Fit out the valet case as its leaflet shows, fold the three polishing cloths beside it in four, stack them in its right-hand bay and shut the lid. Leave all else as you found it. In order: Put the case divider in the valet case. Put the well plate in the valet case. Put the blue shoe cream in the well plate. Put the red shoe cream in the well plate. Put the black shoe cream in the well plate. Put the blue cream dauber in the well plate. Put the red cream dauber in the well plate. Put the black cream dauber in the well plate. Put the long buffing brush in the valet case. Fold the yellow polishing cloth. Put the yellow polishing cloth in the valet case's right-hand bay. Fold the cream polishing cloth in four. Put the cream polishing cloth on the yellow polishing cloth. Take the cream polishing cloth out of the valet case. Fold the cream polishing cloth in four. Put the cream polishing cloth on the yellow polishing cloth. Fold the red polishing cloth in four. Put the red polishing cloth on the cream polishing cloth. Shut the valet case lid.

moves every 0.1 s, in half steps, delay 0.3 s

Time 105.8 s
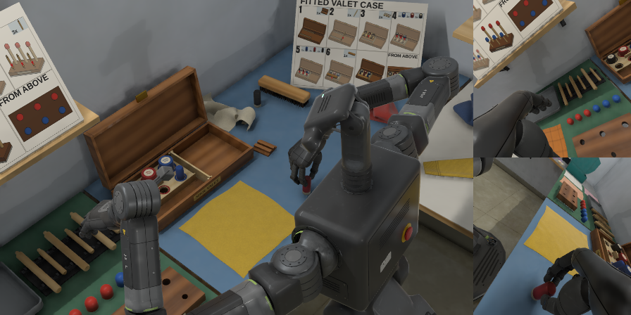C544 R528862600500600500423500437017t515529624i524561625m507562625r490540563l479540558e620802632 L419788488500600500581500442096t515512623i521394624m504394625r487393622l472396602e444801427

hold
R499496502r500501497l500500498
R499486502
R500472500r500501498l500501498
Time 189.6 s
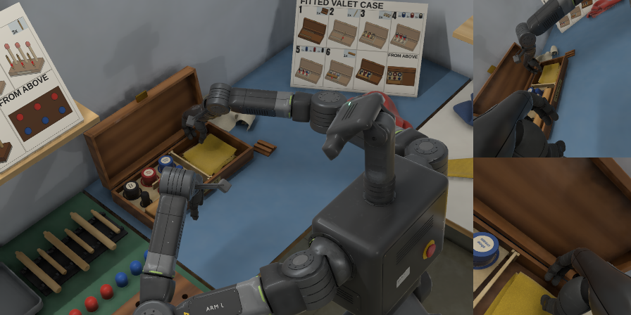C544 R448861647500600500427500568022t515528624i524565625m506566625r490540566l479539560e543811612 L455829545500600500495500400033t515477625i524430625m506429625r490460566l478461560e439819455

R510474497
R508476496
R507480498
R506486499
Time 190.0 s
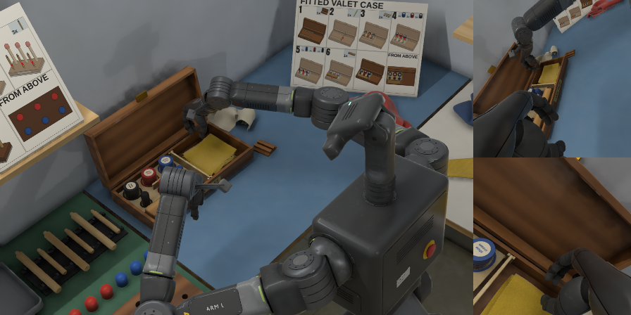C544 R449855648500600500427500568022t515528624i524565625m506566625r490540566l479539560e544809613 L455829545500600500495500400033t515477625i524430625m506429625r490460566l478461560e439819455

R506492499
hold
hold
hold
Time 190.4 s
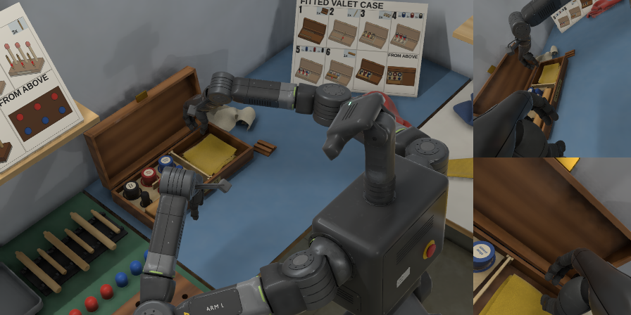C544 R450852647500600500427500568022t515528624i524565625m506566625r490540566l479539560e545807614 L455829545500600500495500400033t515477625i524430625m506429625r490460566l478461560e439819455

R509496507t500495500i500505500m500505500e505494504
R516496515e512494507
R526494525e520496513
R534494532
R540494539
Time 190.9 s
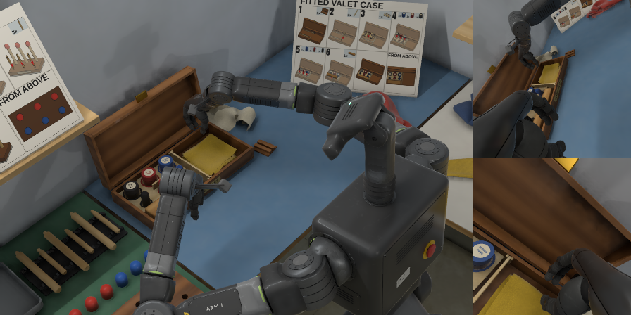C544 R450851647500600500427500568024t515527624i524566625m506567625r490540566l479539560e546807615 L455829545500600500495500400033t515477625i524430625m506429625r490460566l478461560e439819455

R542494543
R542496543
R539500544
R535508546500502503500
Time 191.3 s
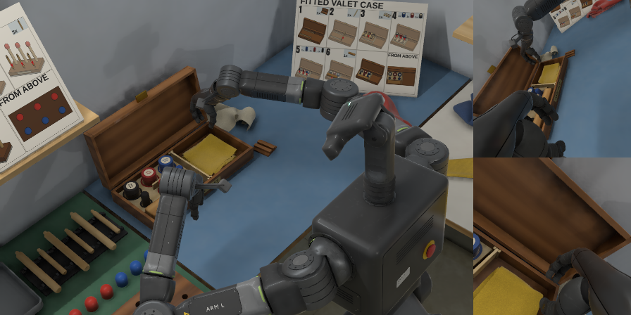C544 R456851654500600500427500568032t515524624i524570625m506570625r490540566l479539560e551806618 L455829545500600500495500400033t515477625i524430625m506429625r490460566l478461560e439819455

R529516548500504503500
R524522550503506502500
R519524548503506502500
R516530541503504502500
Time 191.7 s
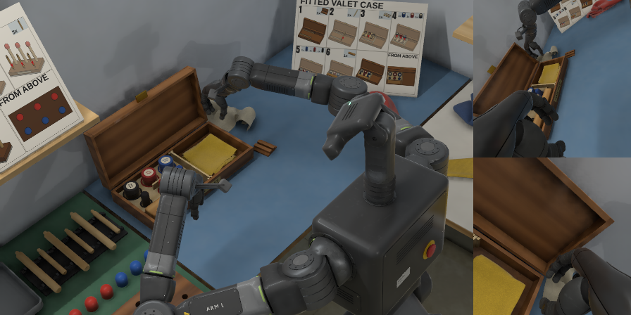C544 R464851664500600500427500569032t515524624i524570625m506570625r490540566l479539560e557807622 L455829545500600500495500400033t515477625i524430625m506429625r490460566l478461560e439819455

R511536531503504502500
R506542518
R505542507
R504536501
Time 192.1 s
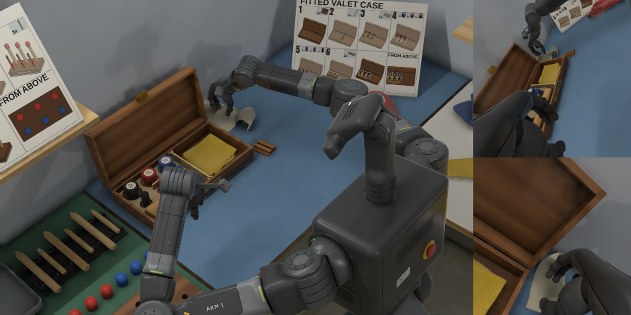C544 R468857674498600502430498571032t515524624i524570625m506570625r490540566l479539560e557810621 L455829545500600500495500400033t515477625i524430625m506429625r490460566l478461560e439819455

R503524500
R501512498
hold
hold
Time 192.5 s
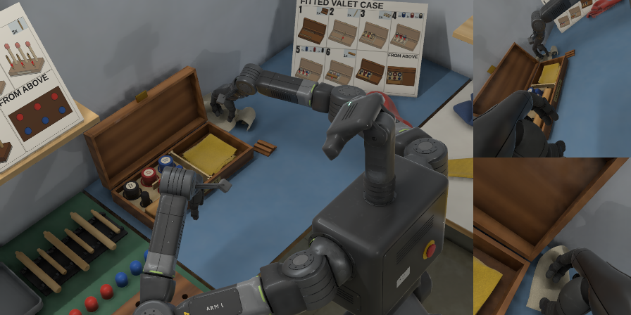C544 R468866676498600502431497572032t515524624i524570625m506570625r490540566l479539560e556814620 L455829545500600500495500400033t515477625i524430625m506429625r490460566l478461560e439819455

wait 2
R503500500
R503504500
R501508498
R501510498
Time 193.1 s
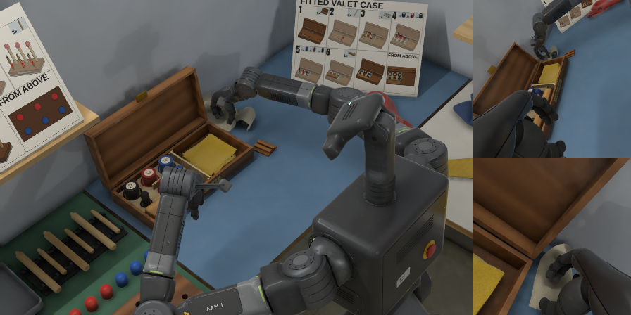C544 R468868676498600503431496572032t515524624i524570625m506570625r490540566l479539560e556815620 L455829545500600500495500400033t515477625i524430625m506429625r490460566l478461560e439819455

R501512498
R503514500498500499500
R503514500
R502512497
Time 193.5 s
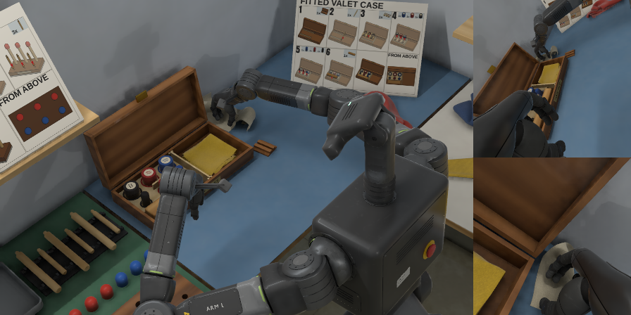C544 R468870676498600503431496572032t515524624i524570625m506570625r490540566l479539560e556816619 L455829545500600500495500400033t515477625i524430625m506429625r490460566l478461560e439819455

R502508497
R503504500
R503502500
hold
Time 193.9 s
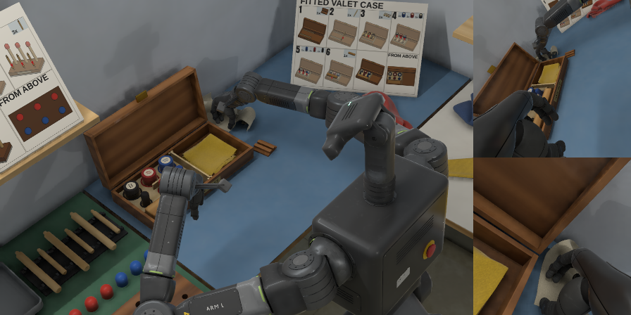C544 R468873676498600502431498572032t515524624i524570625m506570625r490540566l479539560e554817618 L455829545500600500495500400033t515477625i524430625m506429625r490460566l478461560e439819455

hold
Rt500502500i500497500m500497500
Rt500504500i500495500m500495500
hold
Rt500504500i500495500m500495500
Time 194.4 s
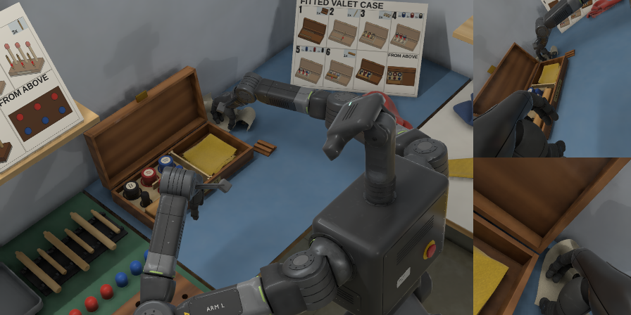C544 R468873676498600502431498572032t515524624i524570625m506570625r490540566l479539560e554818618 L455829545500600500495500400033t515477625i524430625m506429625r490460566l478461560e439819455

Ri500495500m500495500
Rt500503500i500495500m500495500
Rt500503500i500495500m500495500
Rt500504500i500495500m500495500
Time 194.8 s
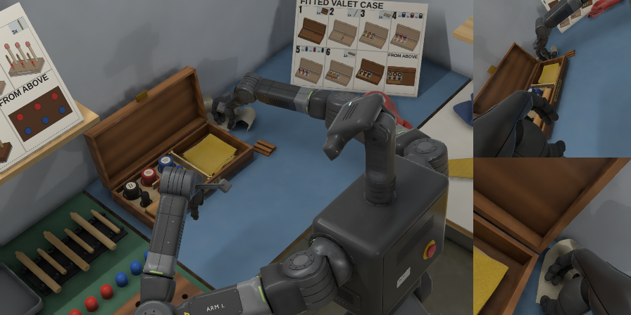C544 R468873676498600502431498572022t515527624i524564625m506564625r490540566l479539560e554818618 L455829545500600500495500400033t515477625i524430625m506429625r490460566l478461560e439819455

Ri500495500m500495500
Rt500504500i500494500m500495500
Rt500504500i500494500m500495500
Ri500494500m500495500
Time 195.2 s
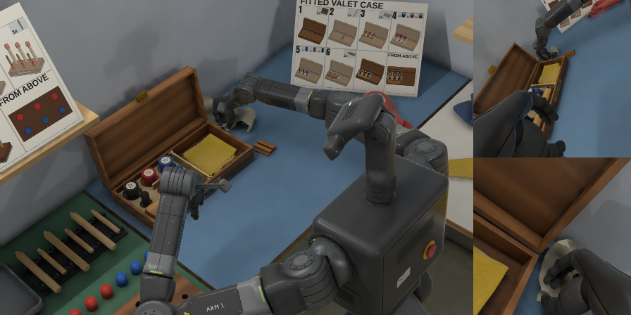C544 R468873676498600502431498572012t515530624i524558626m506558625r490540566l479539560e554818618 L455829545500600500495500400033t515477625i524430625m506429625r490460566l478461560e439819456

Rt500504500i500494499m500495500
Rt500504501i500495499m500495500
Rt500504501m500495500
Rt500506500
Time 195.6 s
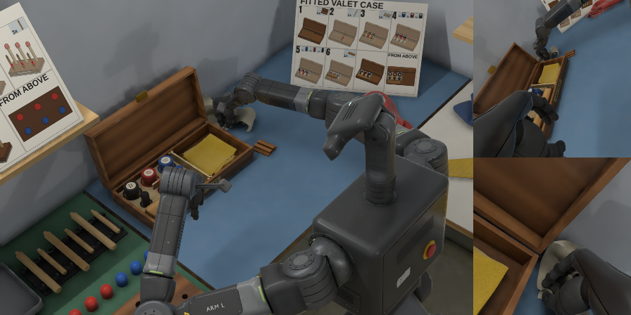C544 R468873676498600502431497572002t515534624i524551626m506552626r490540566l479539560e554818618 L455829545500600500495500400033t515477625i524430625m506429625r490460566l478461560e439819456

Rt500508499m500497499
Rt501511497i498495498m499495497
R503500500t502521492i496490496m498490494r500500498l500500498e498494499
R506494499t504531487i494486494m498485491r500500497l501500497
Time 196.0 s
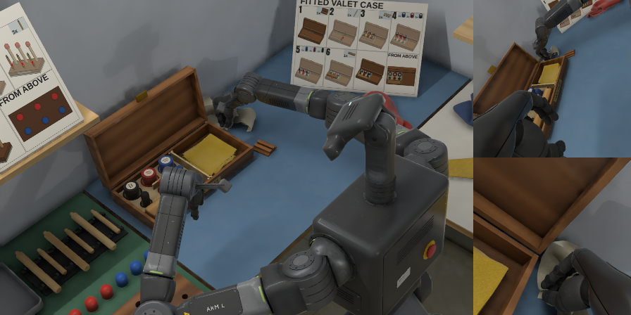C544 R468873676498600502431497572000t515536626i525549625m507549627r490540566l479539560e554817618 L455829545500600500495500400033t515477625i524430625m506429625r490460566l478461560e439819455

R507484501t504532485i494486493m499484490
R508472499i494488494m500485491r500500497l501501497
R508462499r500500497
R510456497l500500498
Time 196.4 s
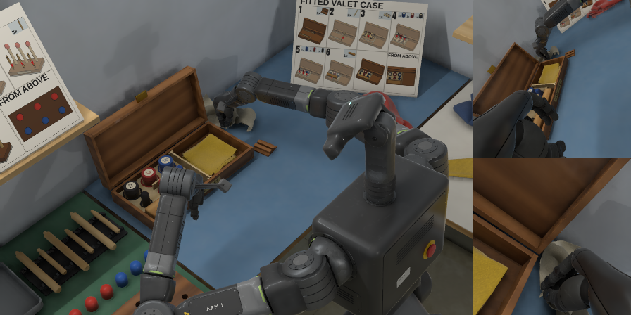C544 R469872676498600502431498572000t514539625i525545624m505548626r490540564l479539557e554816618 L455829546500600500495500400033t515477625i524430625m506429625r490460566l478461560e439819455

R511456499500498500500r500500497l500500498
R514456501498498499500l500500498
R514456501498496499500r500501497l500501498
R514456501498496499500l500501498
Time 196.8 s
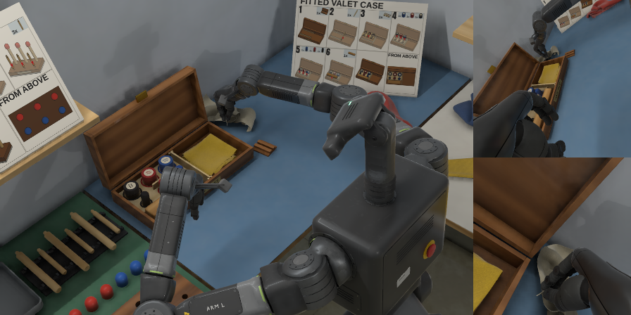C544 R470865676498600502431497572000t514540625i524546624m506549626r491540561l479540555e557814621 L455829545500600500495500400033t515477625i524430625m506429625r490460566l478461560e439819455

R516458500498496499500
R516458500r499501499l500501499
R516460500498498499500
R513464500498496499500r499501499
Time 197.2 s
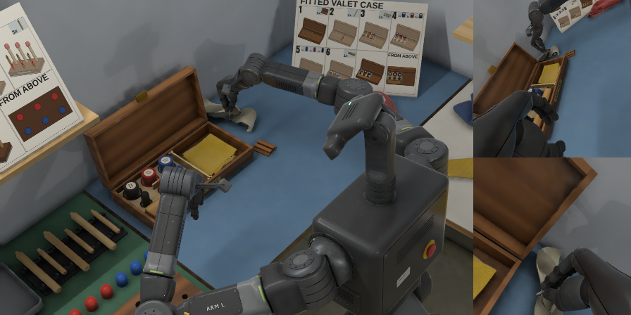C544 R473857677499600501429499570000t514540625i524546624m506549626r491541557l479541552e561810623 L455829545500600500495500400033t515477625i524430625m506429625r490460566l478461560e439819455

R512468501498496499500r500501499e505480504
R510474500r500502499
R508484499
R504492498
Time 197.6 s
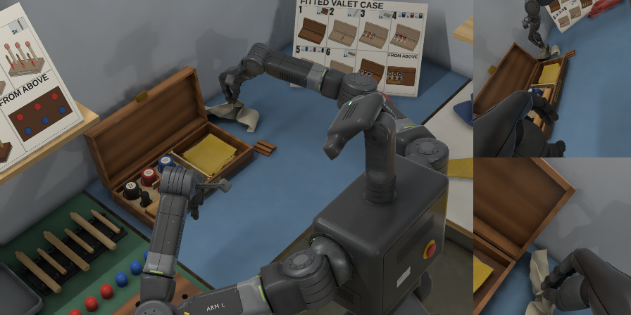C544 R475849677500600500427500569000t514540625i524546624m506549626r490542556l478542551e563807624 L455829545500600500495500400033t515477625i524430625m506429625r490460566l478461560e440819455

hold
hold
hold
hold
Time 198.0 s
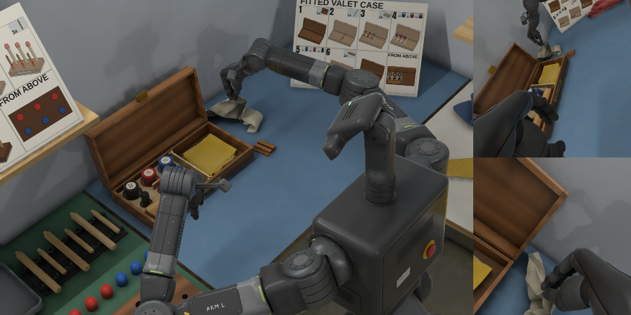C544 R476846677500600500427500568000t514540625i524546624m506549626r490543556l478542551e564805625 L455829545500600500495500400033t515477625i524430625m506429625r490460566l478461560e439819455

R506486499
R510474497
R517458498
R520450498
R522438497
R524434496
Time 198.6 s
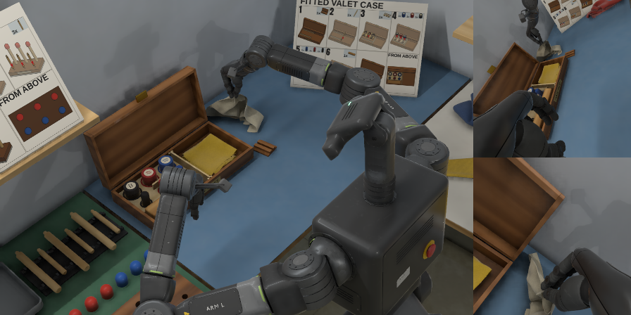C544 R477843677500600500427500568000t514540625i524546624m506549626r490543556l478542551e565804625 L455829546500600500495500400033t515477625i524430625m506429625r490460566l478461560e439819455

R525430497
R525432497
R527430495
R526432493e514464501
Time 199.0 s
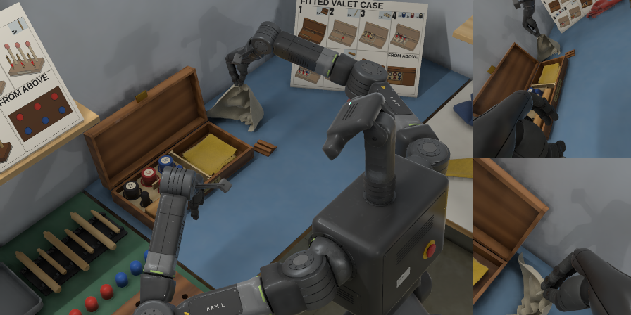C544 R482831677500600500427500568000t514540625i524546624m506549626r490543556l478542551e569799627 L455829545500600500495500400033t515477625i524430625m506429625r490460566l478461560e439819455

R524430489
R526430487
R526432487
R524434486
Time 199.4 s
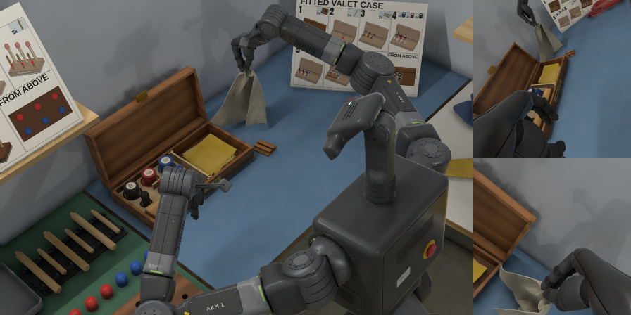C544 R487817676500600500427500568000t514540625i524546624m506549626r490543556l478542551e572793628 L455829546500600500495500400033t515477625i524430625m506429625r490460566l478461560e439819455

R524436483500498500500
R523440477500496500500
R522446472498492499500
R519452466498490499500
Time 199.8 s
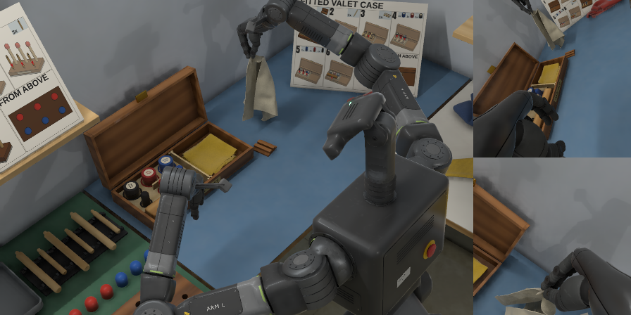C544 R492803673500600500427500568000t514540625i524546624m506549626r490543556l478542551e575787627 L455829546500600500495500400033t515477625i524430625m506429625r490460566l478461560e439819455

R515464458500486500500
R511472450500482500500
R509480443500476500500e523496503
R509486441500474500500
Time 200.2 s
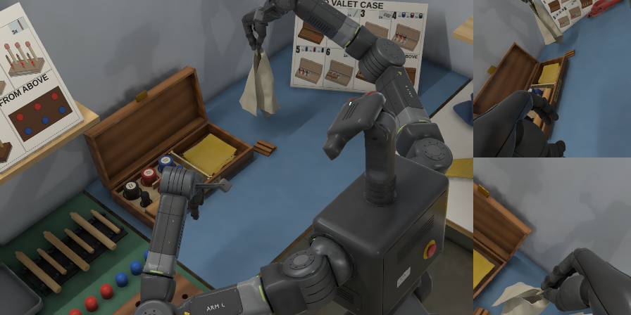C544 R496793668500600500423500564000t514540625i524546624m506549626r490543556l478542551e578783627 L455829545500600500495500400033t515477625i524430625m506429625r490460566l478461560e439819455

R507490437500474500500
R507490437498474499500
R507490437498472499500
R507490437500472500500
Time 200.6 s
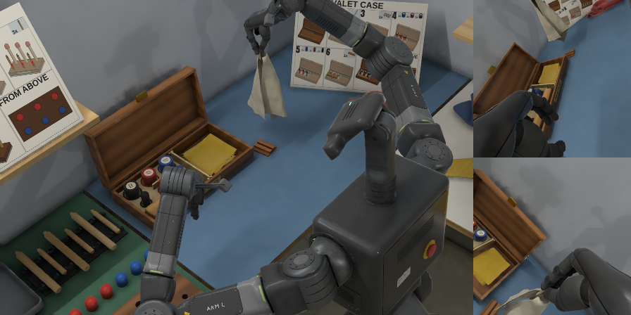C544 R497790656500600500413500550000t514540625i524546624m506549626r490543556l478542551e583782628 L455829546500600500495500400033t515477625i524430625m506429625r490460566l478461560e440819455

R507492437500472500500
R505490435497472500500
R502492436497472500500
R501494437500472500500
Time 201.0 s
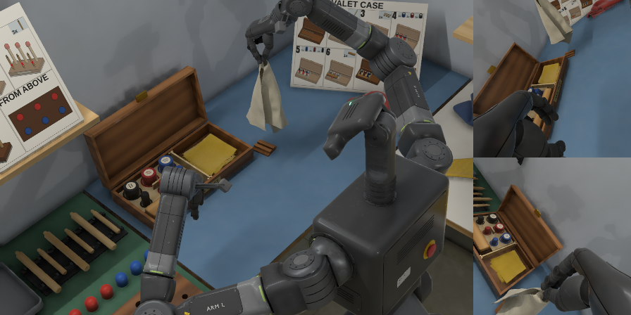C544 R498788643500600501405500532000t514540625i524546624m506549626r490543556l478542551e585783628 L455829546500600500495500400033t515477625i524430625m506429625r490460566l478461560e440819455

R499498436500472500500
R499500436500472500500e497502500
R497502436498474499500e493500499 Le498496499
R495502438498474499500e488500499
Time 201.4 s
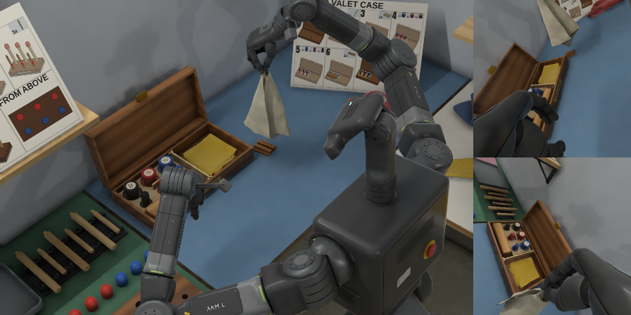C544 R499787630500600500401500512000t514540625i524546624m506548626r490543556l478542551e586784629 L455829546500600500495500400033t515477625i524430625m506429625r490460566l478461560e440819455

R494502437499472502500
R495506438500472500500
R494506439500472500500
R494504439500474500500
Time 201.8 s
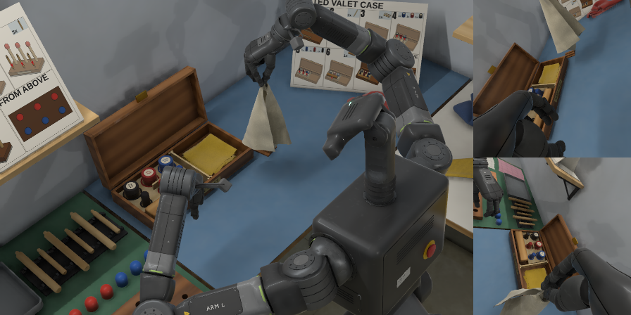C544 R497788617500600500400500493000t514540625i524546624m506548626r490543556l478542551e584784629 L455829546500600500495500400033t515477625i524430625m506429625r490460566l478461560e439818455

R496504443499476502500
R497502449500478500500
R498502460498482499500
R498502470498486499500
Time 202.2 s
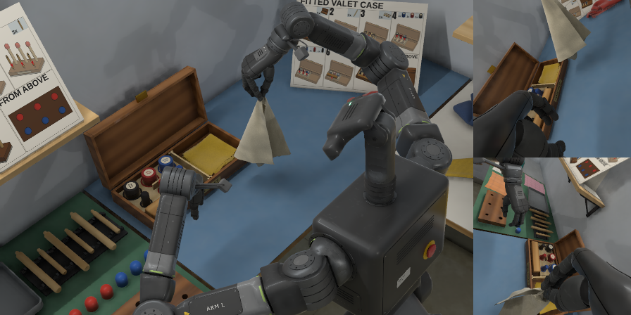C544 R496789604500600500403500474000t514540624i524546624m506549626r490543556l478542551e580786628 L455829545500600500495500400033t515477625i524430625m506429625r490460566l478461560e439819455

R500500484
hold
hold
hold
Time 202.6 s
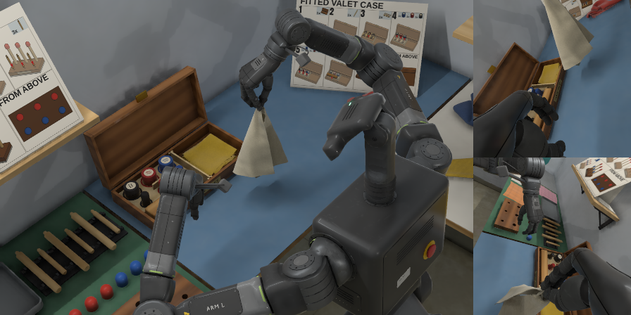C544 R495790597501600500407501463000t514540624i524546624m506549626r490543556l478542551e576786628 L455829545500600500495500400033t515477625i524430625m506429625r490460566l478461560e439819455

hold
hold
hold
hold
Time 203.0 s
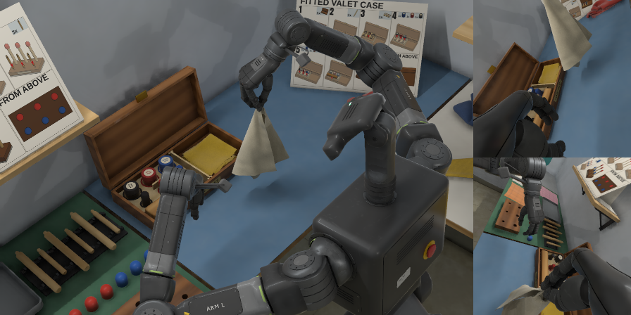C544 R495790597501600500407500463000t514540624i524546624m506548626r490543556l478542551e576786628 L455829545500600500495500400033t515477625i524430625m506429625r490460566l478461560e439819455

hold
hold
hold
hold
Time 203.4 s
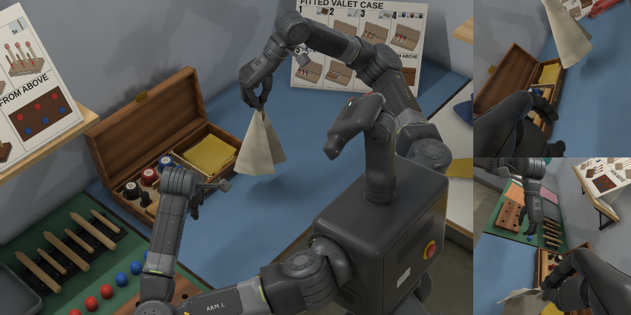C544 R495790597501600500407500463000t514540624i524546624m506548626r490543556l478542551e576786628 L455829545500600500495500400033t515477625i524430625m506429625r490460566l478461560e439819455

hold
hold
hold
hold
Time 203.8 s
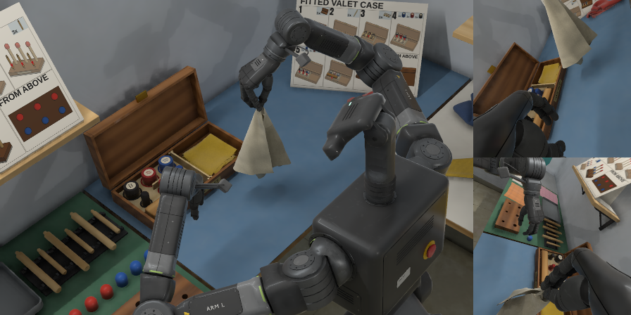C544 R495790597501600500407500463000t514540624i524546624m506548626r490543556l478542551e576786628 L455829545500600500495500400033t515477625i524430625m506429625r490460566l478461560e439819455

hold
hold
hold
hold
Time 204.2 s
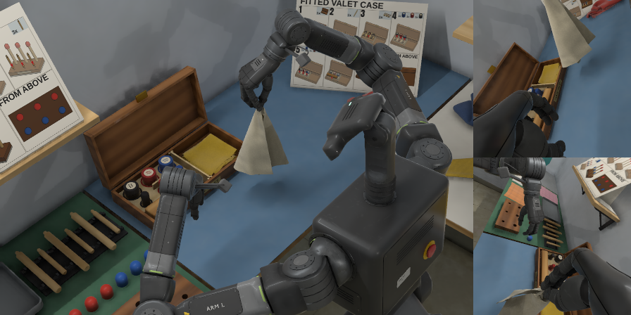C544 R495790597501600500407500463000t514540624i524546624m506548626r490543556l478542551e576786628 L455829545500600500495500400033t515477625i524430625m506429625r490460566l478461560e439819455

hold
hold
hold
hold
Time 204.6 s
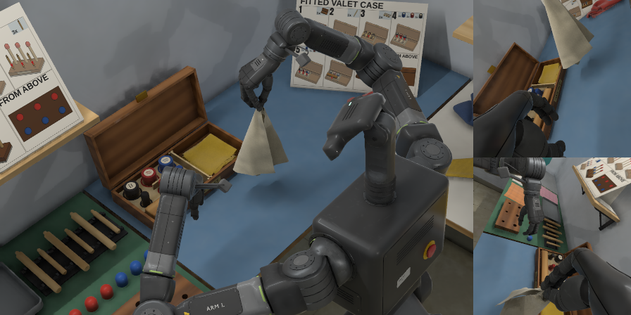C544 R495790597501600500407500463000t514540624i524546624m506548626r490543556l478542551e576786628 L455829545500600500495500400033t515477625i524430625m506429625r490460566l478461560e439819455

hold
hold
hold
hold
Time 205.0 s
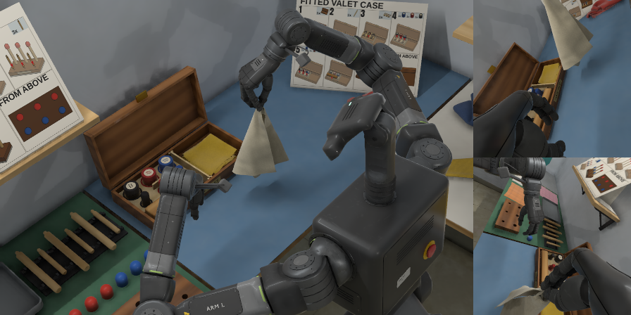C544 R495790597501600500407500463000t514540624i524546624m506548626r490543556l478542551e576786628 L455829545500600500495500400033t515477625i524430625m506429625r490460566l478461560e439819455

hold
hold
hold
hold
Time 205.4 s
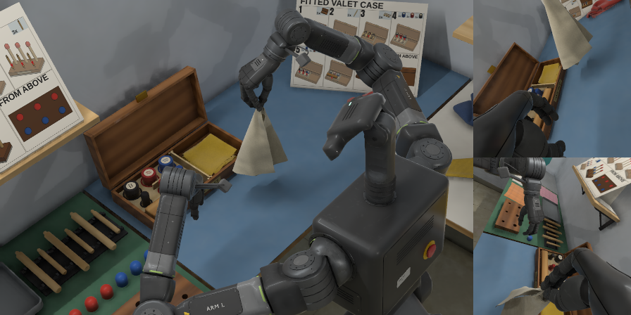C544 R495790597501600500407500463000t514540624i524546624m506548626r490543556l478542551e576786628 L455829545500600500495500400033t515477625i524430625m506429625r490460566l478461560e439819455

hold
hold
hold
hold
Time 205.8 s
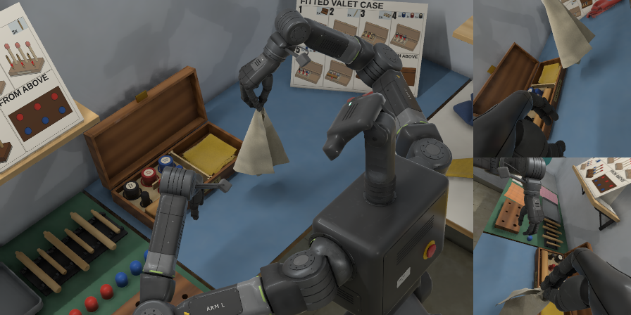C544 R495790597501600500407500463000t514540624i524546624m506548626r490543556l478542551e576786628 L455829545500600500495500400033t515477625i524430625m506429625r490460566l478461560e439819455

hold
hold
hold
hold
hold
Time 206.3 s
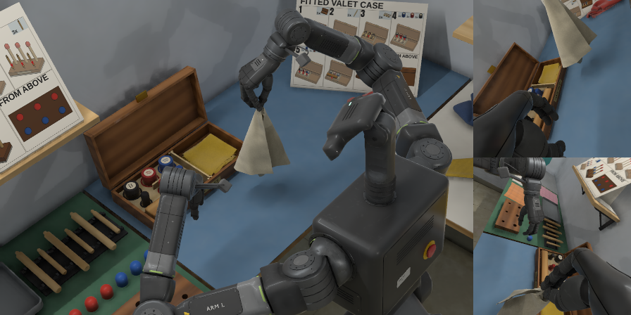C544 R495790597501600500407500463000t514540624i524546624m506548626r490543556l478542551e576786628 L455829545500600500495500400033t515477625i524430625m506429625r490460566l478461560e439819455

hold
hold
hold
hold
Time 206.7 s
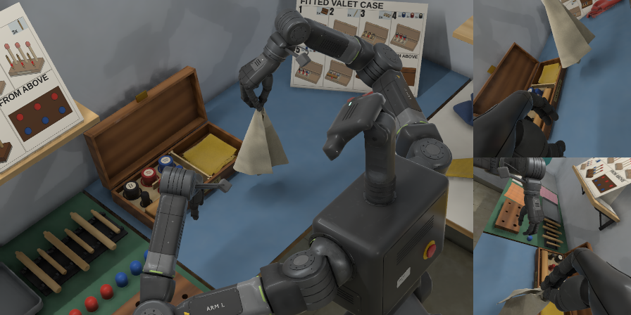C544 R495790597501600500407500463000t514540624i524546624m506548626r490543556l478542551e576786628 L455829545500600500495500400033t515477625i524430625m506429625r490460566l478461560e439819455

hold
hold
hold
hold
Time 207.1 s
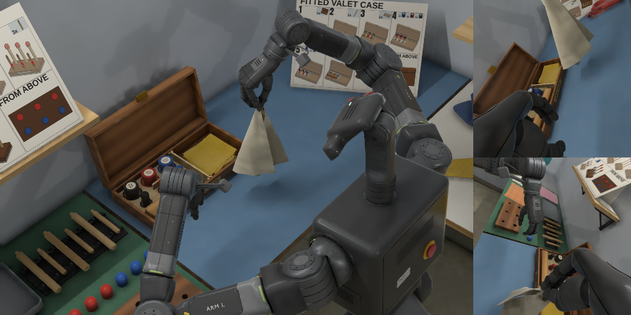C544 R495790597501600500407500463000t514540624i524546624m506548626r490543556l478542551e576786628 L455829545500600500495500400033t515477625i524430625m506429625r490460566l478461560e439819455

hold
R500498500502502501500 L509496502500502503500t500504500i500496500m500496500
R496496502502506501500 L515496504501504508500t500509500i500491500m500491500
R492494504500512500500 L523496510502506514500m500492500
R488492506499516502500 L529496512504506518500
R485492506499518502500 L534494514504508521500
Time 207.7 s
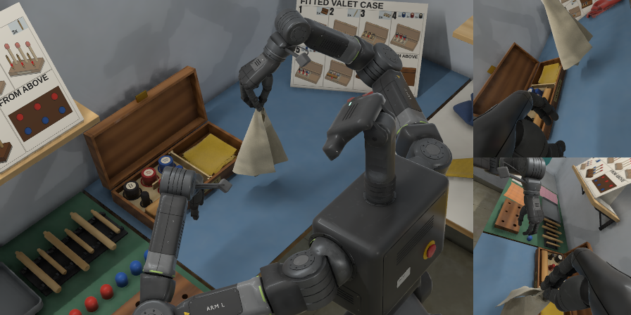C544 R495790597500600500407500463000t514540624i524546624m506548626r490543556l478542551e576786628 L455829546499600500495500400034t515478625i524429625m506428625r490460566l478461560e439819455

R485492506500518500500 L539494515504508524500
R484492508500520500500 L540494517504510524500
R484492508502522501500 L539494515504510524500
R484492508502522501500 L538494517504510524500
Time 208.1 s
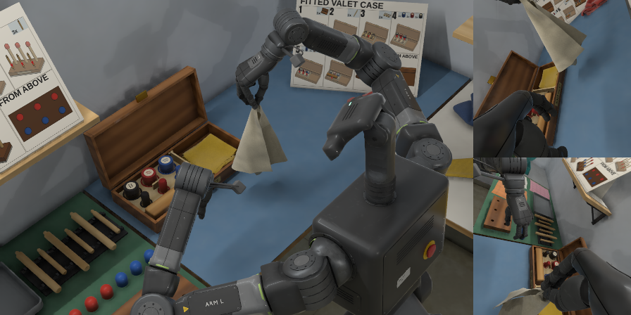C544 R492789598500600500404500473000t514540624i524546624m506548626r490543556l478542551e575785627 L460828548487599502490501401050t515486625i524421625m506421625r490460566l478461560e439818460

R485492506500520500500 L539496518504510524500
R485490506500520500500 L541496519504510524500
R484490508502520501500e492482494 L540496521504508524500
R484492508502520501500t504529486e491480493 L540496527506508525500
